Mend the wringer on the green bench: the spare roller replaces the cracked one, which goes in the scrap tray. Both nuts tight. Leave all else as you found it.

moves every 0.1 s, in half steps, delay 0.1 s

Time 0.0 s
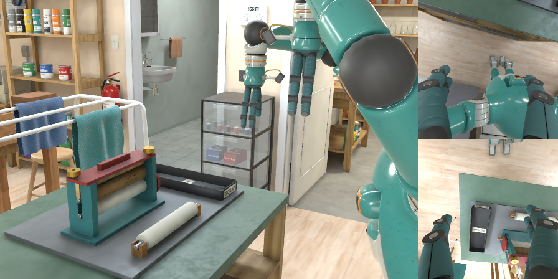C515 R534568558500600500470500405126t500425646i512574647m488574647e598523592 L547536456501600501530499595126t500575645i512426647m488426647e555515391

hold
R502490499 L502492499
R504470498501500502500e498498505 L506474498501500502500e506480500
R506450498502500504500e498488505 L510454498502500504500e510462498
R506438498502500504500e502474499 L510442498502500504500e516448498
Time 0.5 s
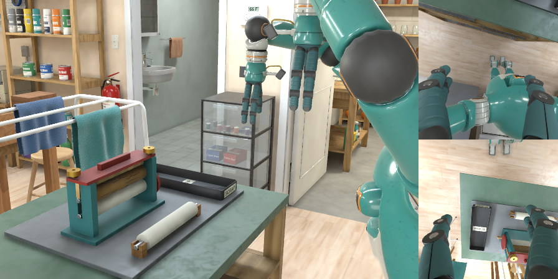C515 R534564557499600500470500405126t500425646i512574647m488574647e598523593 L548532456500600501530499595126t500575645i512426647m488426647e555514391

R504446498e501470491 L506448498e520448501
R500456500e502472488 L499456498e520454501
R494476502499500498500e498482486 L492472501499500498500e510466503
R491500504498500496500e497492486 L486492503498500496500e505476502
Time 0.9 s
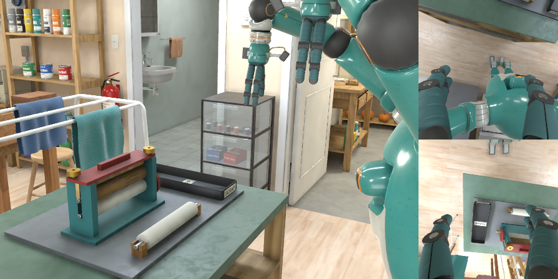C515 R535552557498600501470500405126t500425646i512574647m488574647e598517591 L549521455499600501530499595126t500575645i512426647m488426647e559503391

R491514504498500496500e494502492 L487504505498500496500
Re493508499 L491510504
hold
hold
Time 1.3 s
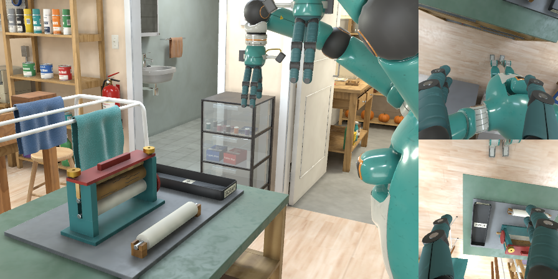C515 R533555558501600500470500405126t500425646i512574647m488574647e597517589 L546522456502600500530499595126t500575645i512426647m488426647e559500391

hold
R502498499500500500500 B501501501
B503504504
R497500499 B506508509
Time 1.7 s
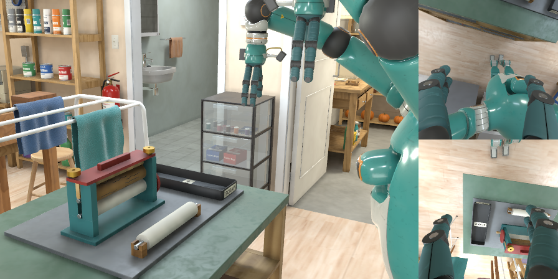C515 R533554557500600500470500405126t500425646i512574647m488574647e597517589 L547522456501600500530499595126t500575645i512426647m488426647e559500391

B510512514
B513516518
B517521522
B519524526
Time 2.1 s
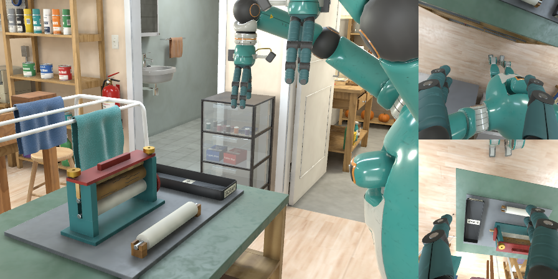C515 R524554549500600500475500403126t500425646i512574647m488574647e588517584 L542522448501600500526499597126t500575645i512426647m488426647e558500385

B522528529
B524531533
B526533535
B527535538
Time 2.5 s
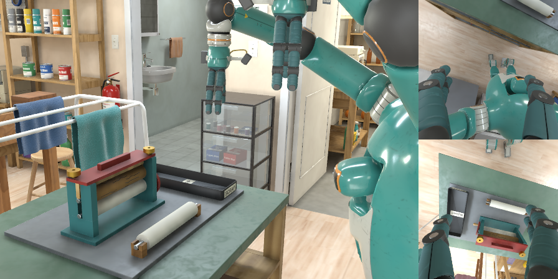C515 R505554529500600500483500401126t500425646i512574647m488574647e567517571 L532522430501600500517499599126t500575645i512426647m488426647e554500370

B528537540
B529538541
R502498498 B530539542
B530540542
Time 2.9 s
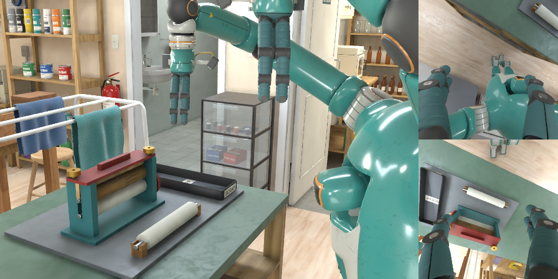C515 R483554501500600500496500400126t500425646i512574647m488574647e540517550 L522522406501600501505499600126t500575645i512426647m488426647e551500349

B530540542
B530539542
B529538541
B528536539
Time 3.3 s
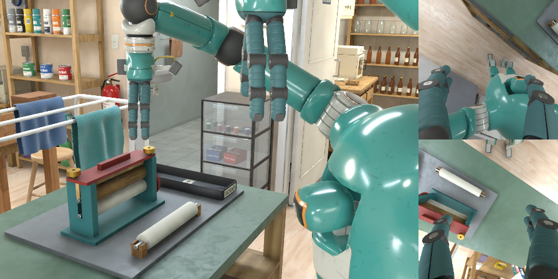C515 R464553468500600500508500400126t500425646i512574647m488574647e514517525 L515522379501600501492499600126t500575645i512426647m488426647e551500327

B526534537
B525531534
B523529531
B520525527
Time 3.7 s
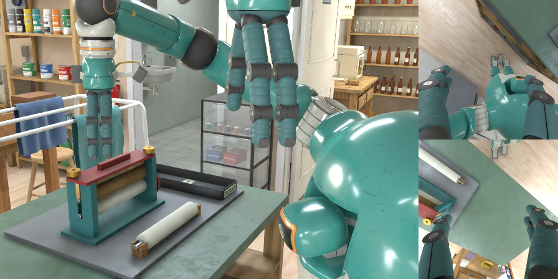C515 R452553439500600500519500402126t500425646i512574647m488574647e495517500 L511522356500600501481499598126t500575645i512426647m488426647e553500307

B517522524
B514518520
B511514516
B508510511
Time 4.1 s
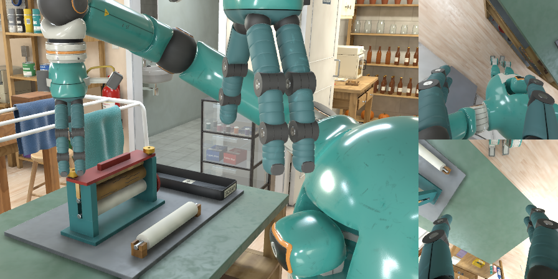C515 R445553420500600501525501403126t500425646i512574647m488574647e483517482 L511522341500600501475499597126t500575645i512426647m488426647e556500294

B505506506
hold
hold
hold
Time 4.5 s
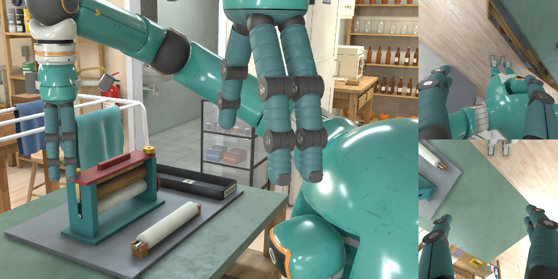C515 R444554415500600500527500404126t500425646i512574647m488574647e480517477 L510522338500600501473499596126t500575645i512426647m488426647e557500291

hold
hold
E499500
E486500
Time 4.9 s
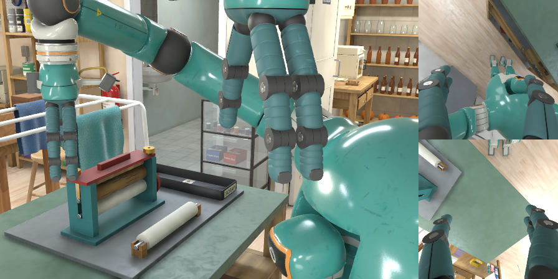C515 R444554416500600500527500404126t500425646i512574647m488574647e480517477 L511522338500600501473499596126t500575645i512426647m488426647e557500291

E459500
E425501
E397501
E383501
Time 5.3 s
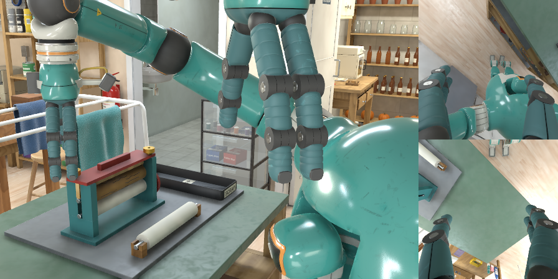C515 R444553416500600500527500404126t500425646i512574647m488574647e480517477 L511522338500600501473499596126t500575645i512426647m488426647e557500291

E388501
E411501
E446500
hold
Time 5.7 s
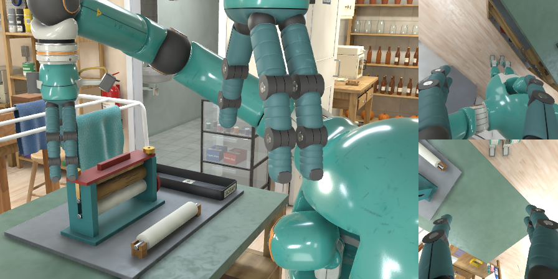C515 R444553416500600500527500404126t500425646i512574647m488574647e480517477 L511522338500600501473499596126t500575645i512426647m488426647e557500291

hold
hold
hold
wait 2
R501502513500504500500t500505500i500495500m500495500
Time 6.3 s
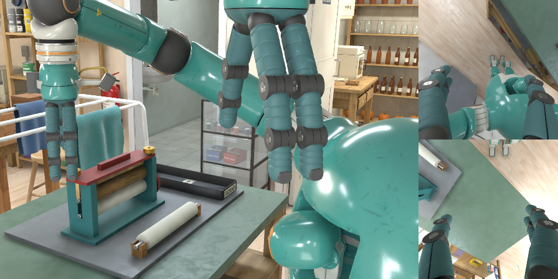C515 R444553416500600500527500404126t500425646i512574647m488574647e480517477 L511522338500600501473499596126t500575645i512426647m488426647e557500291

R503506530500510500500t500512500i500488500m500488500
R506512556500518500500
R509516582500526500500t500510499i500490499m500489499
R510518603500532500500t500507500i500489500m500489500
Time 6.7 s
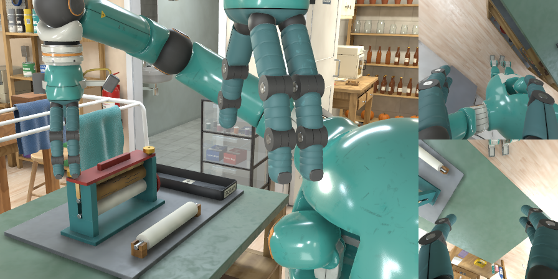C515 R445555422500600500520500402111t500435646i512563647m488563647e482517483 L511522338500600501473499596126t500575645i512426647m488426647e557500291

R511520613500534500500t500506500i500489500m500489500
R513522617500536500500t500505500i500488500m500488500
R513522617500536500500t500506500i500489500m500489500
R512522615500536500500t500507500i500489500m500489500
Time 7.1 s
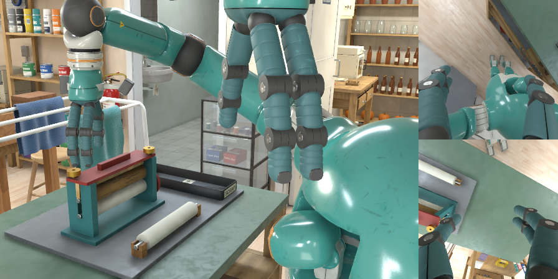C515 R447559445499600500495500400091t500443646i512551647m488551647e490521503 L511522338500600501473499596126t500575645i512426647m488426647e557500291

R512524615501536497500t500508500i500488500m500488500
R512522615501538497500t500509500i500488500m500488500
R510522616500538500500t500509500i500488500m500489500
R513522617501536502500t500509500i500495500m500495500
